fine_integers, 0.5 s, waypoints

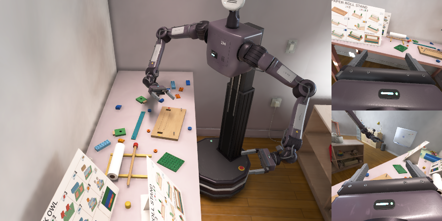R 446 -101 202, -3 100 -7, 95 5 32, 110. L 354 528 140, 88 -46 -9, -45 -89 7, 110. Base. Camera 1196 1118 1177, -42 -68 -60, -85 53 -1
44592,-10055,20159,-10570,-15201,-13828,11000,35422,52798,13958,20433,-4167,18286,11000,0,0,0

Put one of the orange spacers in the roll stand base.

44828,-10137,12234,-10763,-15138,-13833,11000,35645,52357,6094,20526,-4118,18241,11000,-3,10,-2
